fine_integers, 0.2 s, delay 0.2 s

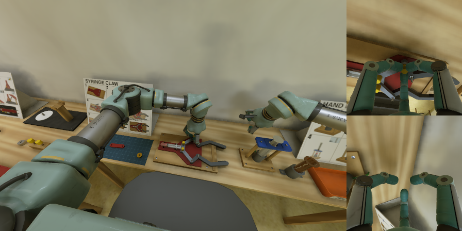R 572 -324 120, 44 -8 -89, 80 -42 43, 29, tips 0 -22 133, 19 11 132, -19 11 133. L 488 -33 44, 0 0 -100, 72 -69 0, 9, tips 0 12 131, 10 -6 132, -12 -7 131. Base. Camera 107 12 583, 70 12 -71, 17 -98 0
57210,-32398,11981,23601,14800,4871,2874,0,-2246,13283,1937,1094,13235,-1943,1114,13262,48810,-3307,4420,28897,12258,-40,877,0,1217,13086,1004,-583,13160,-1152,-679,13126,0,0,0

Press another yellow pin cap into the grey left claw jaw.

57202,-32405,11980,23593,14800,4862,2914,0,-2311,13207,1944,1106,13228,-1889,1140,13229,48715,-3242,3700,28903,12255,-24,0,0,-405,11899,-1187,664,11040,1052,575,11036,0,-3,0
